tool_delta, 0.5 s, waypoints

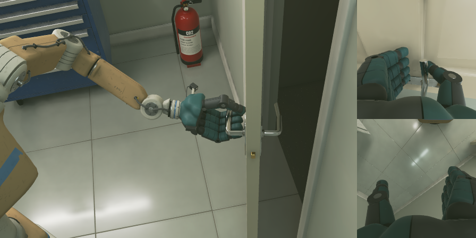R -277 1195 11, 0 100 0, 59 0 81, 156, tips 0 -96 181, 43 93 184, 14 93 184, -14 93 184, -43 93 184. L 47 1164 939, 98 16 -11, 16 -99 -2, 39, tips 0 34 180, 43 -31 184, 14 -31 184, -14 -31 184, -43 -31 184. Camera 2162, -9 77 63, 99 12 0

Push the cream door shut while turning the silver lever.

R500500500500500500500 L488464508501496473491t500500500i500500499m500500499r500500499l500500499
